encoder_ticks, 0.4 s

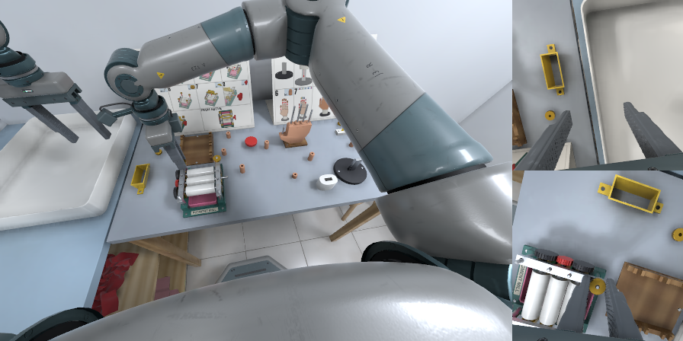R joints 105 -3 -100 94 -76 78 -3, 491 156 82, 0 1 -100, 99 15 0, 23. L joints 111 60 -102 101 -79 93 -140, 583 399 147, 1 0 -100, 2 100 0, 80. Torso joints 605. Camera 126 -10 500, 56 -11 -82, -19 -98 0
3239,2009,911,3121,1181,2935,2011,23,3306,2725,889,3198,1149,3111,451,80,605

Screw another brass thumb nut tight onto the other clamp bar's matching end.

3294,1997,847,3118,1243,2871,2720,0,3307,2725,889,3199,1149,3111,452,80,605
